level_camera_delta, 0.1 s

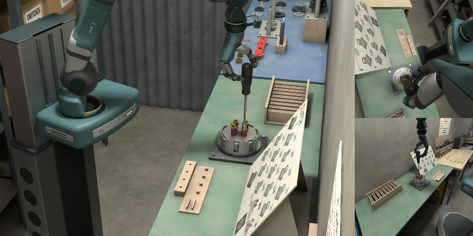R 193 744 1558, 58 80 16, -77 60 -21, 41, tips 12 19 124, 25 73 126, 7 77 126. Base. Camera 1041, -1 50 86, 100 2 0

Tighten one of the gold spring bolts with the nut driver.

R500497499500467500513t502492500i499510500m500507500 B500500500
